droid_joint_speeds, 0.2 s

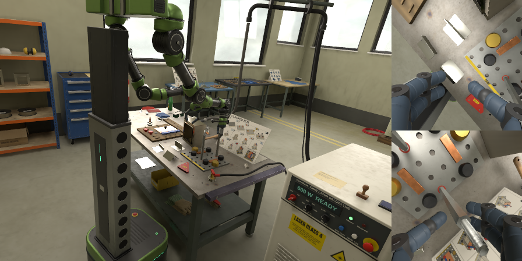R joints 0 34 44 -16 -95 -44, 653 -223 954, 20 21 -96, 67 68 29, 26, tips 0 -22 145, 12 21 146, -12 21 146. L joints -31 19 83 11 -81 151, 513 -39 1035, -15 25 -96, 48 -83 -29, 30, tips 0 24 146, 12 -23 147, -12 -23 147. Torso joints 839. Base. Camera -761 -1147 1617, 72 59 -36, 66 -74 10

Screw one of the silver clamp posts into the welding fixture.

[0.01, 0.02, -0.05, 0.01, 0.01, 0.03, 0.84, 0.000, 0.018, 0.001, 0.000, -0.023, 0.000, 0.000, -0.023, 0.000, 0.00, 0.00, 0.00, 0.00, 0.00, 0.00, 0.76, 0.000, 0.000, 0.000, 0.000, 0.000, 0.000, 0.000, 0.000, 0.000, 0.000, 0.000, 0.000, 0.00]
